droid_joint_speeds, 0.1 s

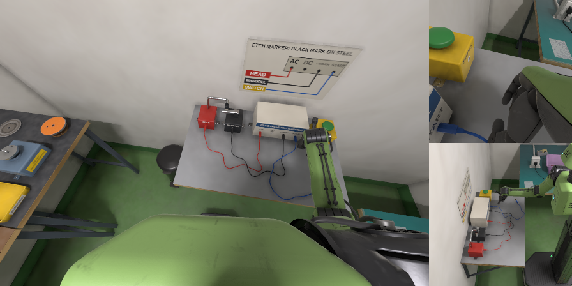R joints 9 26 85 -86 113, 482 -417 61, 36 14 -92, -30 -92 -26, 16, tips 17 25 106, 17 69 108, 6 43 74, -10 41 65. Torso joints 876. Base. Camera 116 2 763, 48 2 -87, 4 -100 0

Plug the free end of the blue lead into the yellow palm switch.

[-0.15, 0.08, 0.14, -0.39, 0.59, 0.83, 0.000, 0.000, 0.000, 0.000, 0.000, 0.000, 0.000, 0.000, 0.000, 0.000, 0.000, 0.000, 0.000, 0.000, 0.000, 0.00]
